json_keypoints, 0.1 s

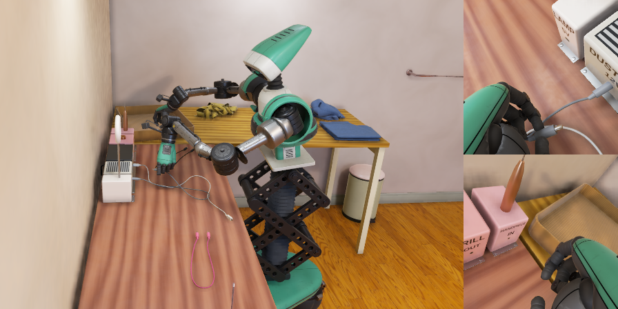R 528 -311 131, 14 8 -99, 50 -86 0, 12, tips 17 28 106, 18 66 108, 6 44 74, -10 40 66, -21 39 59. L 539 58 66, 11 -36 -93, -10 -93 35, 1, tips 17 -34 106, 19 -56 108, 6 -45 63, -10 -43 56, -22 -42 51. Base. Camera 601 1821 893, -19 -90 -38, -98 18 7
{"right": {"points": [510.5, -320.9, 249.4, 519.8, -297.3, 131.0, 535.8, -324.6, 131.1], "thumb": [17.1, 28.3, 106.2], "index": [17.6, 66.2, 107.7], "middle": [6.4, 43.6, 74.2], "ring": [-9.7, 40.0, 66.0], "little": [-20.9, 39.4, 59.4]}, "left": {"points": [525.7, 101.5, 177.5, 538.1, 48.4, 70.1, 540.2, 67.7, 62.8], "thumb": [17.3, -34.5, 106.2], "index": [19.4, -55.7, 108.0], "middle": [6.4, -44.7, 63.1], "ring": [-9.9, -42.7, 55.9], "little": [-22.3, -41.6, 51.0]}, "base": [0.0, 0.0, 0.000]}

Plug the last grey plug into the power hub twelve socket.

{"right": {"points": [510.3, -320.8, 249.1, 519.7, -297.3, 130.8, 535.5, -324.3, 130.8], "thumb": [17.1, 28.2, 106.2], "index": [16.8, 65.9, 107.6], "middle": [6.3, 43.5, 73.8], "ring": [-9.8, 40.0, 65.8], "little": [-21.2, 39.5, 58.7]}, "left": {"points": [524.0, 72.3, 160.8, 536.5, 4.8, 62.0, 537.7, 22.2, 52.2], "thumb": [18.3, -42.5, 103.2], "index": [20.4, -47.7, 104.0], "middle": [6.4, -44.5, 63.4], "ring": [-9.9, -42.8, 55.5], "little": [-22.0, -41.5, 50.7]}, "base": [0.0, -0.1, 0.000]}
